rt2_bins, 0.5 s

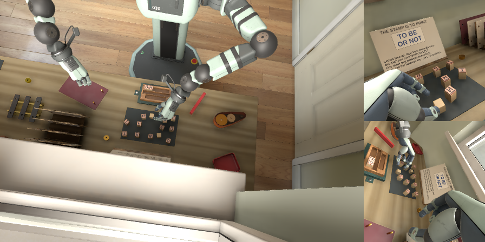R 495 -240 178, 4 0 -100, 65 76 3, 12, tips 13 22 104, 13 57 105, 5 36 62, -8 34 55. L 537 28 47, 3 -60 -80, -100 -1 -3, 13, tips 12 -22 104, 13 -58 105, 5 -36 62, -9 -34 55. Base. Camera 857 101 1026, -30 4 -95, -14 99 8

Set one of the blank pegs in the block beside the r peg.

0 128 128 128 128 128 128 217 128 128 128 128 128 128 128 128 128 128 128 128 129 120 115 128 128 128 214 128 128 128 128 128 128 128 128 128 128 128 128 128 128 128
